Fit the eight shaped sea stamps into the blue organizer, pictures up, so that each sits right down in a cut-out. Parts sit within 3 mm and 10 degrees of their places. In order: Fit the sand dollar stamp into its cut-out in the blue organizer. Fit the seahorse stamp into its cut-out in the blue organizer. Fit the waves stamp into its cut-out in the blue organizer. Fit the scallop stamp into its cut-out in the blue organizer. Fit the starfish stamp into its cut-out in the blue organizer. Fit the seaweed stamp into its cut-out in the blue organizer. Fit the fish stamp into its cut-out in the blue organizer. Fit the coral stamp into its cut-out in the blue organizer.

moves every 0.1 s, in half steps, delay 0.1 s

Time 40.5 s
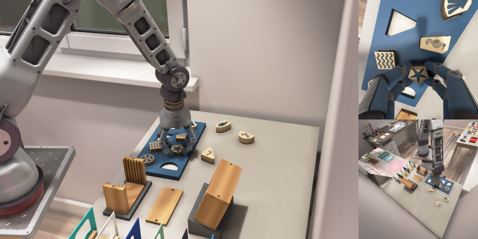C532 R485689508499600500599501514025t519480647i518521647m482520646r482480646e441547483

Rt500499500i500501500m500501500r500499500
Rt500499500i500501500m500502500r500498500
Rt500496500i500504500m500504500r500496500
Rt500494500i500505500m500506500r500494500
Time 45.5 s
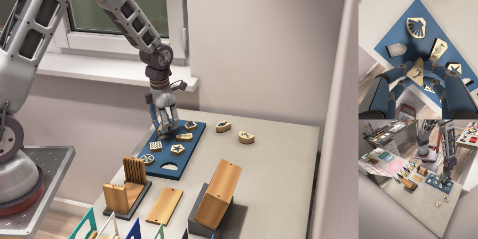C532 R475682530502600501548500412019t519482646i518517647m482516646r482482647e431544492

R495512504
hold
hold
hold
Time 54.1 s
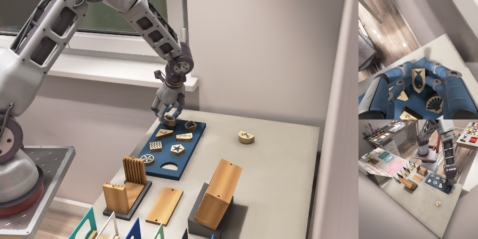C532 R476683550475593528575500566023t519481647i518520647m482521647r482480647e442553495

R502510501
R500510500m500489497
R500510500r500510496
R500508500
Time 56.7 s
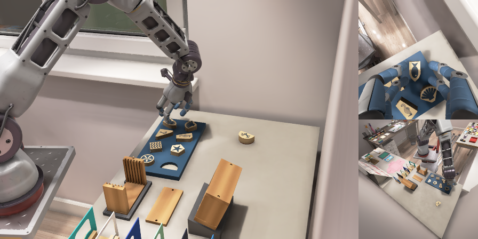C532 R484679547475592530575499566044t519470647i518530647m482530647r482470647e445554491

R618490449502500504500
R620496450502498504500
R620504450
R617510451502498501500
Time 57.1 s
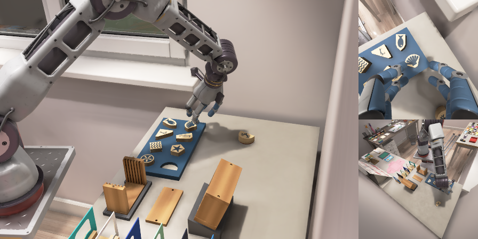C532 R508676537472591531575500566045t519470647i518530647m482530647r482470647e457563485

R605516455500496500500
R592524460
R569528472
R547530481501498498500
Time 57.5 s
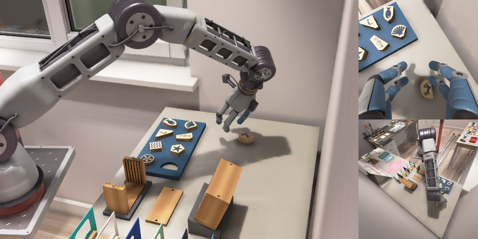C532 R530679527471590531573500568045t519470647i518530647m482530647r482470647e470579480

R523520491
R508512498
hold
hold
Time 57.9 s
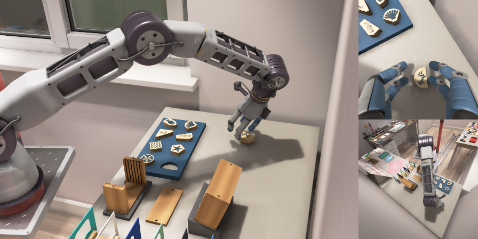C532 R537684525471590531573500569045t519470647i518530647m482530647r482470647e474587479

R500500500499500502500
hold
hold
R498502506499500497500
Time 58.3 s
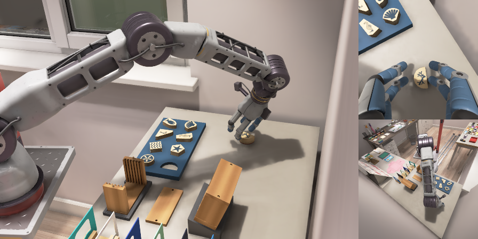C532 R537684525470590531573501569045t519470647i518530647m482530647r482470647e474588479

R499506512t500502500i500498500m500498500r500502500
R501508510t500504499i500495499m500495499r500505499
R502510504t500505499i500493499m500493499r500507499
R500514500t500502500i500498500m500498500r500502500
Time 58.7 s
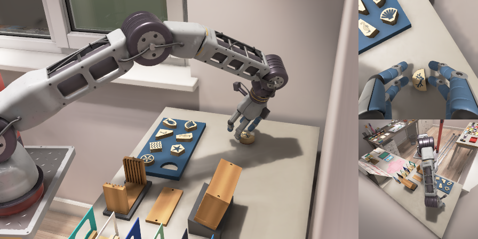C532 R537685526471591530573500569041t519472647i518529647m482528647r482472647e474588480

R500516500t500504500i500496500m500497500r500503500
R501514498t500504500i500496500m500496500r500504500
Rt500504500m500496500r500504500
R500502500t499500500i500499500m500499500r500501500
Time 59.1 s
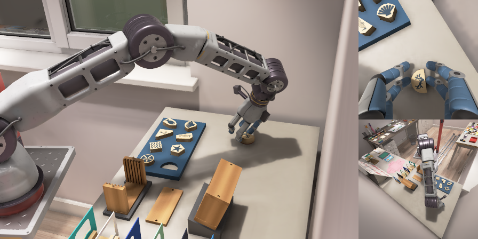C532 R537688526471591530573500569031t519477646i518523646m482524646r482476646e474590480

Rt500502499i500496499m500495499r500505499
Rt500502499i500496499
Rt500503500i500495499m500494499r500506499
R500498500t500502500
R500484500
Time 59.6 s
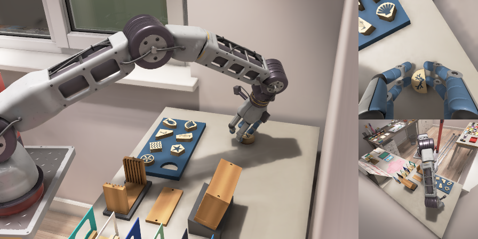C532 R537688526471591530573500569023t518480645i518518645m482522646r482478646e475590480

R497470498498498499500
R481462492492480490500
R467464485486460481500
R454470479480444477500
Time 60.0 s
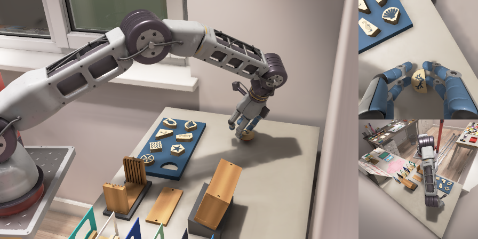C532 R536684525472592527569499573020t518481646i518517645m482522647r482478647e472585480

R449482475477436477500
R447488474476430479500
R450492471476428482500
R451494472478428486500
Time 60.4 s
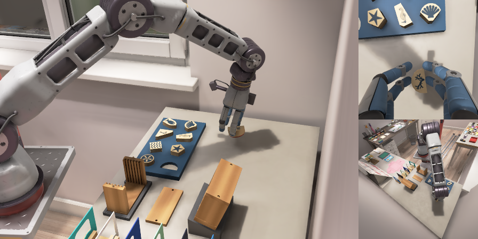C532 R526679520482598502531503595020t518481646i518517645m482522647r482478647e462570485

R454494472478428490500
R455496470477428492500
R457496471477428494500
R458496472479428496500
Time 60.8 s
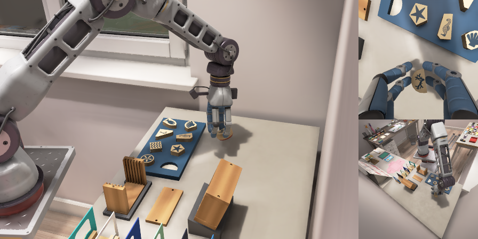C532 R516678513496598481480518596020t518481646i518517645m482522647r482478647e453560488

R461498472479426498500
R461498472480426501500
R461498472479428503500
R463496473478428504500
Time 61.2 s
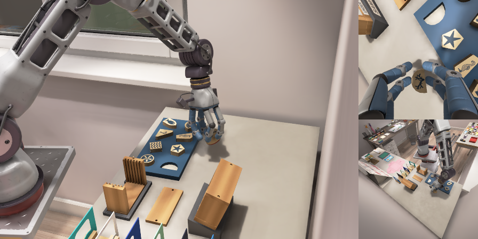C532 R508678506511594469434531569020t518481646i518517645m482522647r482478647e444552490

R466498472478426507500
R466498475480426508500
R466500475482428509500
R465500477481428511500
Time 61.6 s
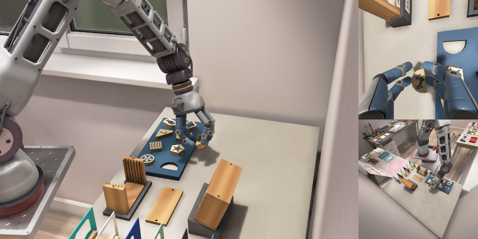C532 R501677500526590465408534520020t518481646i518517645m482522647r482478647e437546489

R465502477481428511500
R466502479482428512500
R467504478483428515500
R466506479483428515500
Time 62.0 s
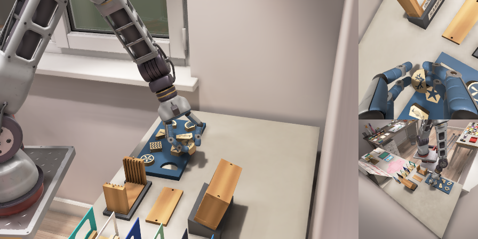C532 R494677496536588469410525466020t518481646i518517645m482522647r482478647e432541486

R465510481483430515500
R468512483484436516500
R471514486486442514500
R476516489489454512500
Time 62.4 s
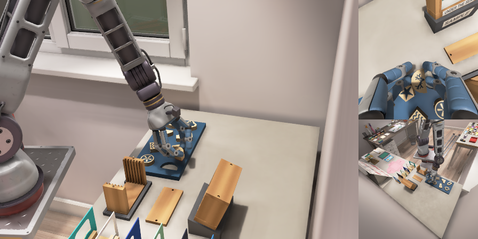C532 R487679492540589478437509423020t518481646i518517645m482522647r482478647e429538482

R483518493493468510500
R492514494496482507500
R497510498
hold
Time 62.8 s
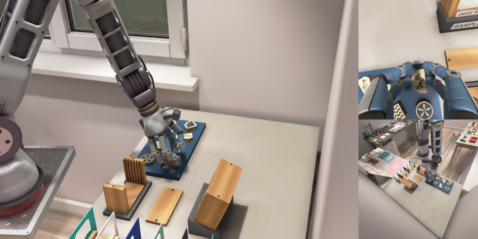C532 R484682490538591483458501409020t518481646i518517645m482522647r482478647e429538481

R500502500
R500500500500500500500
hold
R500500500
R498504499
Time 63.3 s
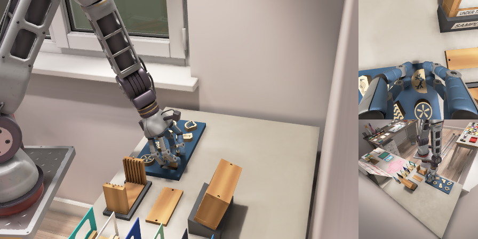C532 R483683490538591483459500409020t518481646i518517645m482522647r482478647e430538481

R498506499
R498508499
R500508500
R500508500
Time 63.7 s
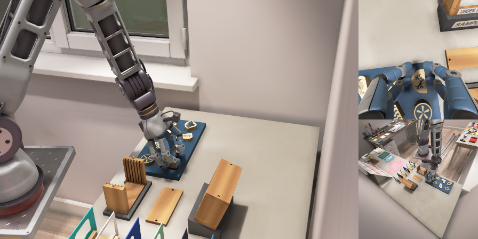C532 R483684490538591483459500409020t518481646i518517645m482522647r482478647e431539482

R500508500
R500510500
R500510500
R500506500
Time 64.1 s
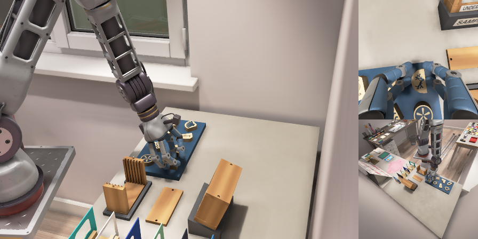C532 R483686490538591483459500409020t518481646i518517645m482522647r482478647e432540483

R500504500
Rt500498500i500503500m500498499r500502499
Rt500493501i500509501m500503500r500497500
Rt500491501i500512501m500507500r500493500
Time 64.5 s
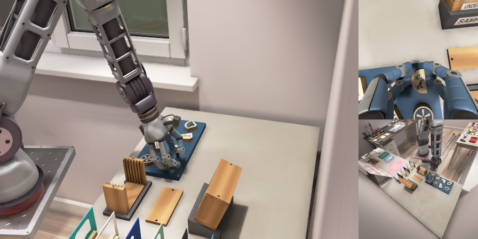C532 R483687490538591483459500409022t518480646i518518645m482522646r482477647e433541483

Rt500492501i500510501m500507500r500493500
Rt500496500r500495500
Rm500502500r500498500
hold
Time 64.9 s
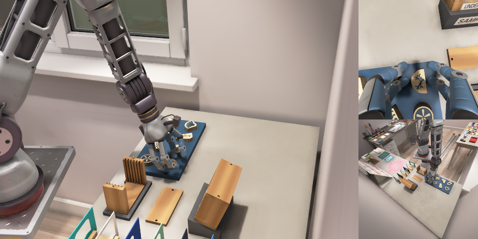C532 R483687490538591483459500409042t518471646i518529646m482529646r482471647e433541483

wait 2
R500488500
R500472500
R497446501501500496500
R493426503500500493500t500498500i500502500m500502500r500498500
